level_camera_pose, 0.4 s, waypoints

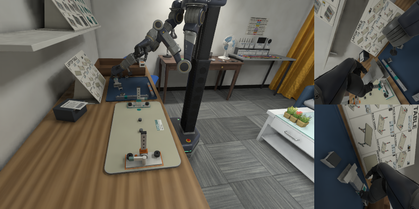R -321 438 1154, -20 82 54, -93 1 -36, 24, tips 15 20 125, 15 74 126, 7 44 74, -10 40 66, -21 39 60. L -92 235 946, 8 93 -36, 98 0 21, 13, tips 16 -28 124, 16 -66 125, 7 -45 62, -10 -43 56, -22 -42 51. Base. Camera 1298, 3 51 86, 100 -5 0
R420610538480582554407501464024t500500500i500500500m500500500r500500500l500500500 L477559487508593464598500521013t500500500i500500500m500500500r500500500l500500500 B500500500

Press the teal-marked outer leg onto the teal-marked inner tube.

R420613538479582554407500464024t500499500i500499500 L477559487508593463598500521000t502483495i501516495
